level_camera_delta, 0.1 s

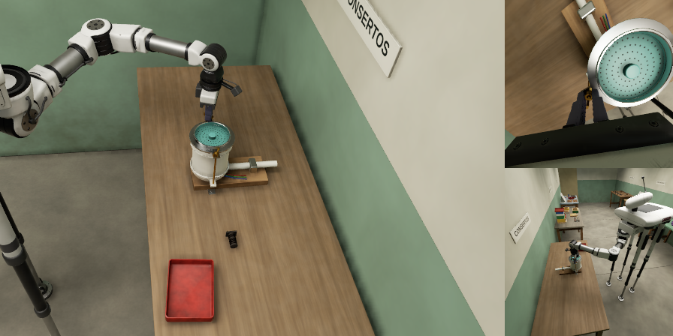R -18 989 1137, 0 100 1, -11 1 -99, 13. Base. Camera 1200, 9 73 68, 99 -13 0

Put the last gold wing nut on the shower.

R500502500500534500514 B500500500
